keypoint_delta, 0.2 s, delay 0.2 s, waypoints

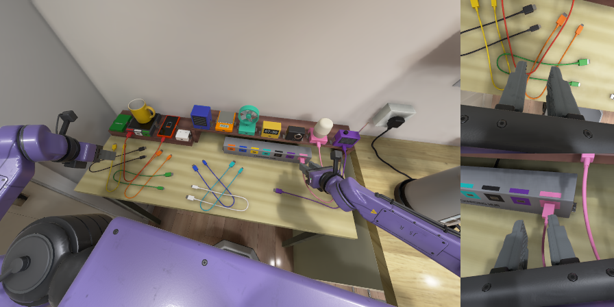R 295 590 321, -13 63 76, 98 0 17, 28. L -408 483 305, 7 90 43, 99 0 -16, 28. Base. Head 16 57. Camera 680, 0 84 54, 100 0 0

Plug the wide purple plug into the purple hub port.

R513499488440502457428502491 L500500500499500500499500500 B500500501
